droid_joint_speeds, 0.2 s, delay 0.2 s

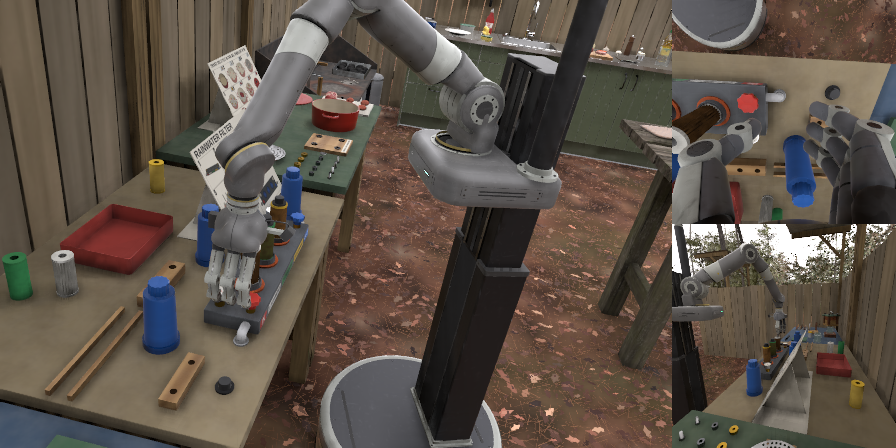R joints -7 51 27 96 -46 47 -32, 579 260 161, 1 0 -100, 34 94 1, 61, tips 0 -43 176, 30 41 178, 0 41 178, -30 41 178. Torso joints 931. Base. Camera 595 1159 813, -19 -86 -48, -98 15 12

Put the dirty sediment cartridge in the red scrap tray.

[0.45, -0.35, 0.08, 0.38, 0.11, -0.05, -0.32, 0.60, 0.000, 0.000, 0.000, 0.000, 0.000, 0.000, 0.000, 0.000, 0.000, 0.000, 0.000, 0.000, 0.000, 0.000, 0.000, 0.00]
